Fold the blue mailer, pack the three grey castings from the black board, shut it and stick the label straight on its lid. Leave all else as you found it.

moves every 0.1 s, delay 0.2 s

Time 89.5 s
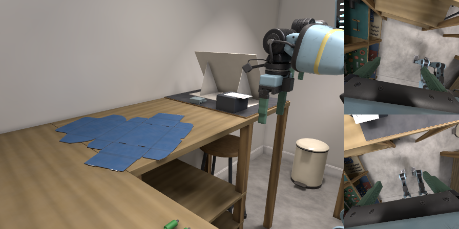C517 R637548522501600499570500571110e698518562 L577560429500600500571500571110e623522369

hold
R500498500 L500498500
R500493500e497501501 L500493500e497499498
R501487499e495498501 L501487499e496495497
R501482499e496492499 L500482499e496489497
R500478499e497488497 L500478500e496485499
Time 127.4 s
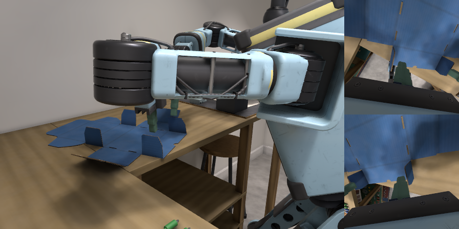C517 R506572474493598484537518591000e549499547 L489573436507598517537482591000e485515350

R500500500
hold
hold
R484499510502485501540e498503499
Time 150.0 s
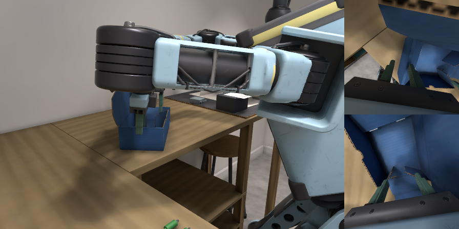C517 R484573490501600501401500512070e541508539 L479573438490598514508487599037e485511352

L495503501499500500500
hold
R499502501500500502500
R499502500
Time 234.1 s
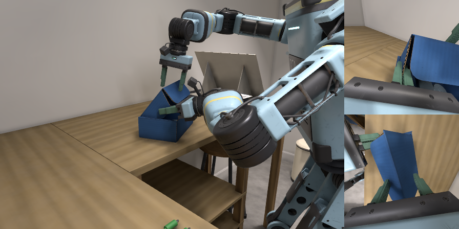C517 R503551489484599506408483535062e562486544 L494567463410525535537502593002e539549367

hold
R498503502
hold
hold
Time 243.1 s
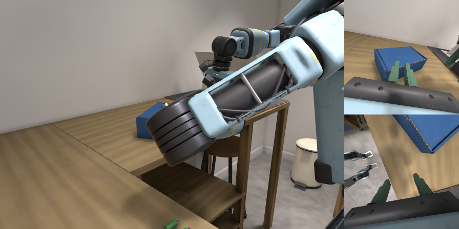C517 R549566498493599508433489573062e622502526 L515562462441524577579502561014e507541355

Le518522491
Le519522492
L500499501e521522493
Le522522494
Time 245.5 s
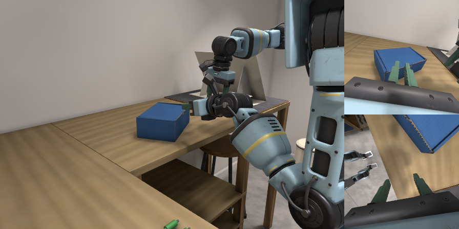C517 R549566498493599508433489573062e622502526 L516562462441524577580502560016e580584361

R537487522509500508500 L479486506487527501500e397478481
R539487523509500508500 L478486505485527501500e401464484
R540488524509500508500 L478487504485528501500e409453486
R541490525510500509500 L477489503485529500500e421447492
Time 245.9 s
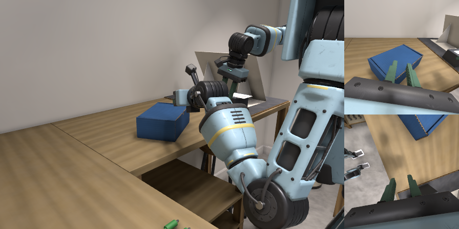C517 R562561506482597519435474571032e635499533 L508558465467536587594509532024e555580358

R542493526510500509500 L474490501485529500500e436449504
R541496527510500509500 L472491500485528500500e451454518
R540503528510500509500 L472497500485528500500e463461529
R538508529510501508500 L472500500486528501500
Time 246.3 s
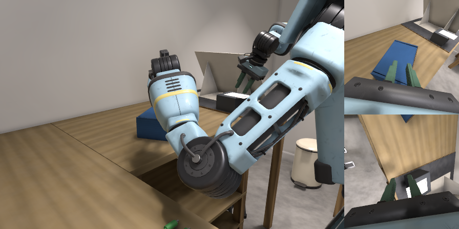C517 R580557517469589533439455566032e659496539 L497553466504554584599512488024e521560355

R533515529509501508500 L475508500487527501500
R525520528508500507500 L478517500488524501500
R521524527507500506500 L481523499488522500500
R514517518505500504500 L487516498492515500500
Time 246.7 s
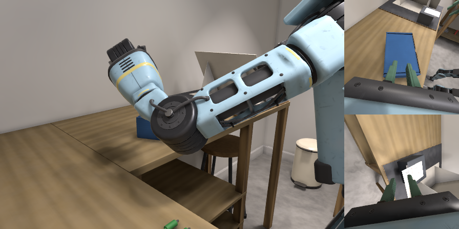C517 R595562530459579545447439559032e683501538 L487555466535569563585505447024e508544370

L495506499
R501500500
hold
L499501500
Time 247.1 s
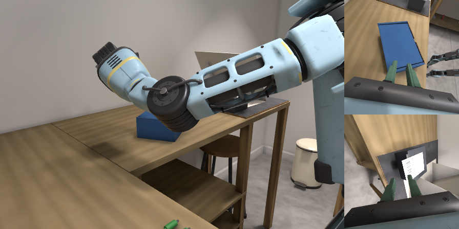C517 R600567536455574550450433555032e694506536 L483560466546574549574500432024e505536381

hold
hold
hold
R491506507
R483511515
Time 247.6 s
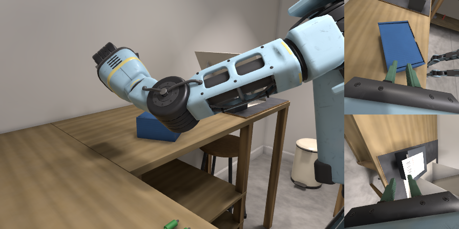C517 R600567536455574550450433555032e694506536 L482560466545574550574500433024e505537381

R482509517
R486503514e489497503
R490498510
R493495508
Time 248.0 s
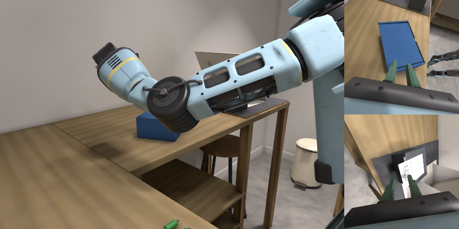C517 R594570541455575550450433555032e689507537 L482560466545574550574500433024e505537381

R494494506
R495493506
R496494505
hold
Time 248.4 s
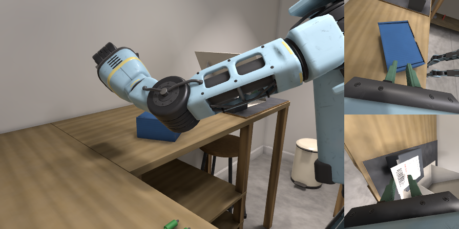C517 R591569544455575549449434555033e686505538 L483560466545574550574500433024e505537381

hold
hold
R497500504501500501467
hold
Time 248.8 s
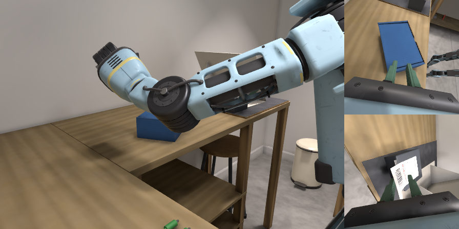C517 R591568544455575549449434555033e686504538 L483560465545574550574500433024e506536381

hold
hold
hold
hold
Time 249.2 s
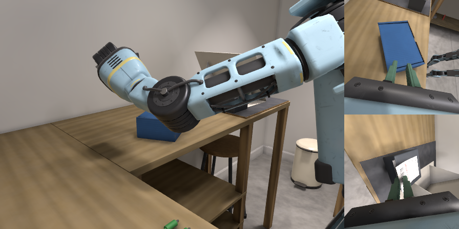C517 R590568545455574549449433555002e686504538 L482560466545574550574500433024e506537381

R503503498
R502494498
R501483499
R498470502
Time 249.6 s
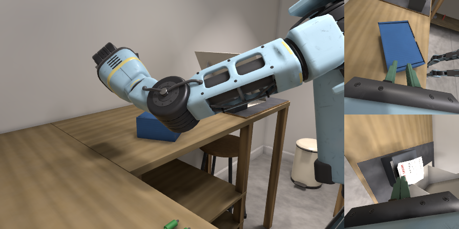C517 R589567546454573550451432554000e686504538 L482560466545574550574500433024e505537381

R497465503
R497461503
R497462503e500482499
R499477502
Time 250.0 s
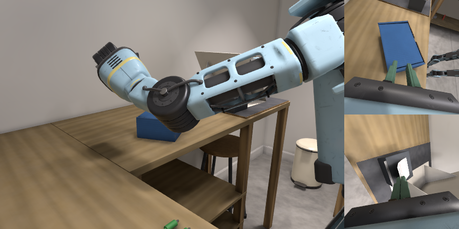C517 R589556546455574550450433554000e688500537 L482560466545574550574500433024e505536381

R500493501
R500500501
hold
hold
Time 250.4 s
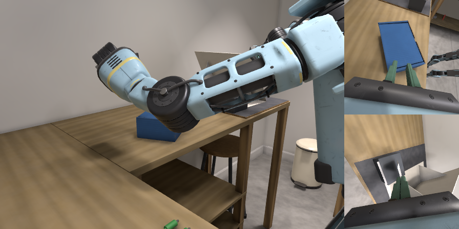C517 R588545547455574549450433555000e688495537 L482560466545574550574500433024e505536381

hold
R474500484500496500500
R449501468500492500500
R438501461500490499500e437494506
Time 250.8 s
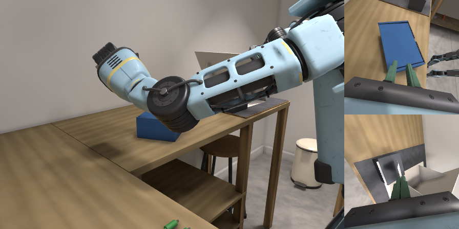C517 R588545547455574549450433555000e688495537 L482560466545574550574500433024e505536381

R438501461500490500500e436494500
R440500461500490500500e438496495
R441499461500490500500e440498490
R441499461500490500500e442500485
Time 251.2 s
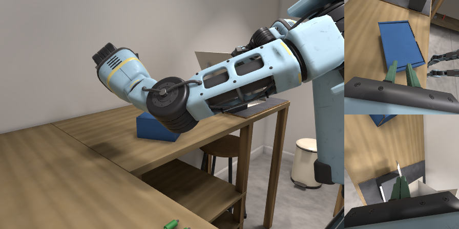C517 R564546532449575543442433547000e662494539 L482561466545574550574500433024e505537381

R440500461500490500500e444502481
R440500462500489501500e446502477
R440501462500490501500e449503473
R440500462500490501500e450504469
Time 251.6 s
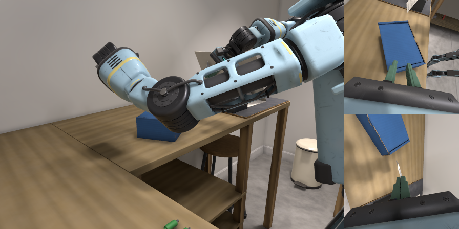C517 R538545516444575535436434538000e636493533 L482560466545574550574500433024e505537381

R441500461500490501500e452506465
R441504462500490500500e454509460
R444502465500490501500e459509458
R466502479500494501500
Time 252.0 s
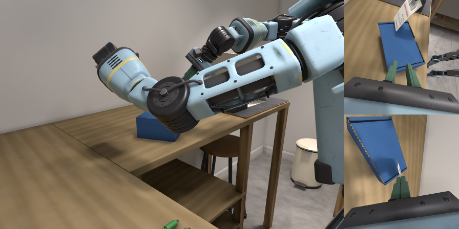C517 R512546499439575526431434528000e614495519 L482560466545574550574500433024e505537381

R489502494
R500499502
hold
hold
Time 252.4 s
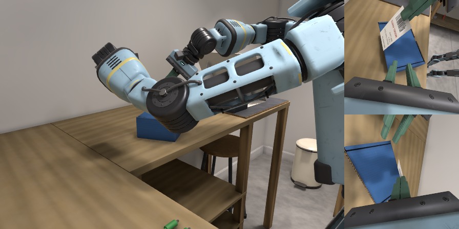C517 R496547489437575520429433522000e602498507 L482560465545574550574500433024e505537381

hold
hold
R499501501
hold
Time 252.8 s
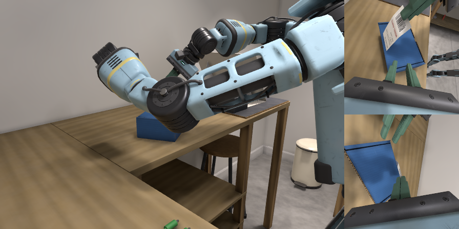C517 R496547489436574520429433522000e603498508 L482560466545574550574500433024e505537381

hold
hold
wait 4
R502508499500499500500
R504516498
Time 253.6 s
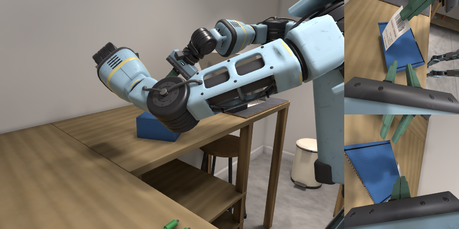C517 R496547489436574520429433522000e602498507 L482560466545574550574500433024e505537381

R507517498
R509513497 L501501503
R512514497 L507505514
R513516496 L514510528
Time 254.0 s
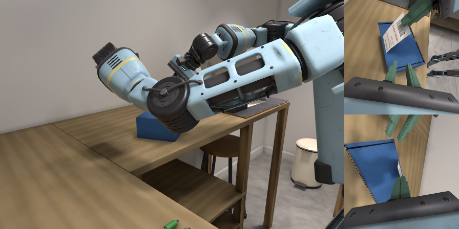C517 R498552488436574519429433521000e603501508 L482560466545574550574500433024e505537381

R512518497 L515513538
R510519498 L513514540
R508519498 L510515535
R506519497e501507501 L508515527500499501500
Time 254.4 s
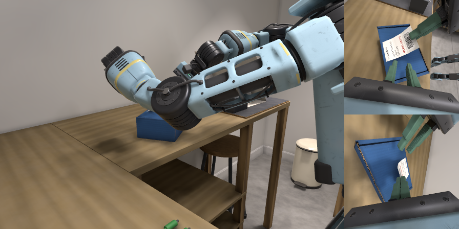C517 R503559487436574520429433521000e606504511 L487564476545574550574500433024e508537389

R504518498 L504513515
R502516499 L501512505
R501510500 L499508501
L500507500
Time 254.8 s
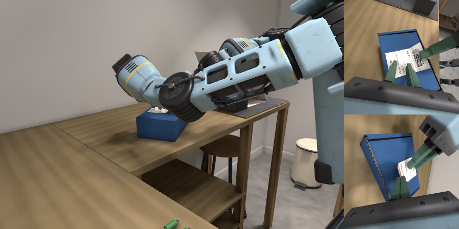C517 R506567486436574519429433522000e607508512 L491571488545575549574500433024e511537399

hold
hold
R500506500499500497512
R501505500
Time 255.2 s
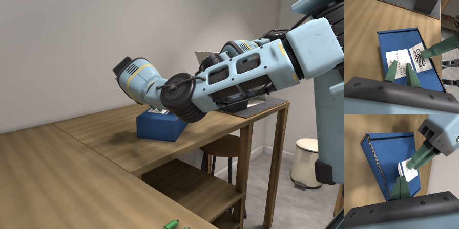C517 R506568486434573520430431521000e607509512 L491572488544574550574501433024e512537399

R504500499500500499500
R511497497
R520497494
R524496494 L500503500
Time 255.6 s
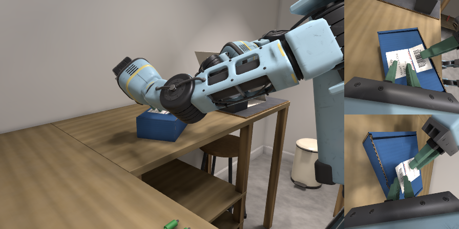C517 R507569486436574520429433522012e607509513 L491572488545574550574501433024e512538399

R528491495 L504495498
R531483498 L510487496
R531472507e523478519 L524486493
R529465517e527472521 L536494489
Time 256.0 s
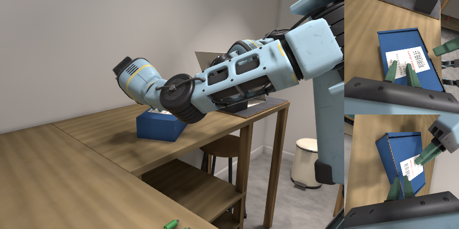C517 R518567483436574520429433522012e612508518 L491572488544574550575500433024e511538399

R523461525 L531505490
R516465529 L518514494
R507477520 L506514499
R502493507 L501513500
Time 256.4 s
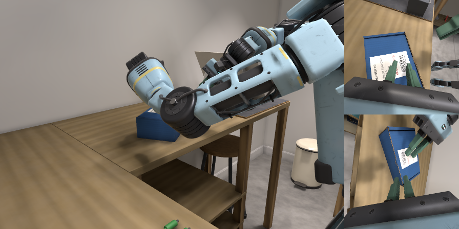C517 R530553489436574520429433522012e624498527 L503569484544575550575500434024e512545390

L500508499
L500504499
L499493497
L499483496
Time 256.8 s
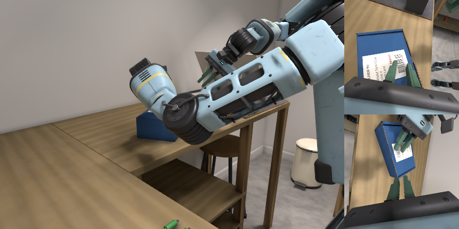C517 R532547494436574520429433521012e628494529 L505573484544574551575501433024e514547389

L499483497
hold
L501499500
L500500501
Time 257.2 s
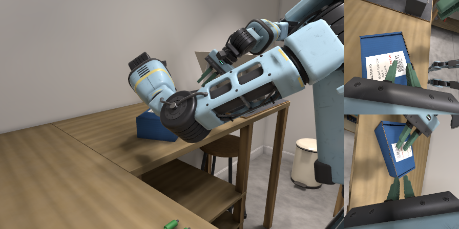C517 R532547494436574520429433521012e628494529 L504568483544575550575500433024e512546389

hold
hold
R503497502500500500540 L499485489500500500540
R505493503500500500540 L497469477500500500540
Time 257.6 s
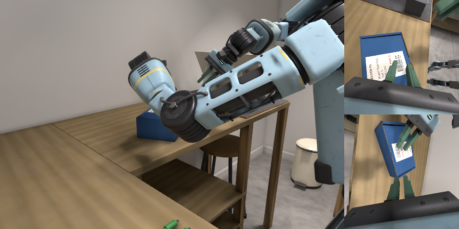C517 R532547494436574520429433522012e628494529 L505567483544575550575500433024e512546389

R506491503500500500540 L495463467500500500536
R506492503500500500535 L497466463
R506492504 L497472464
R505492504 L498479470
